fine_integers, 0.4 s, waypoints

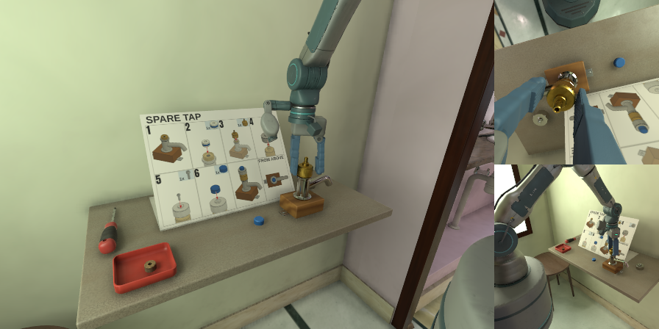R 595 -113 123, 0 0 -100, 52 85 0, 52. Base. Camera 98 324 381, 82 -46 -36, -48 -88 2
59460,-11252,12310,8535,30223,75,5195,0,0,0

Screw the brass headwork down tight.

57465,-11082,12279,-5633,30901,63,5195,1,9,1
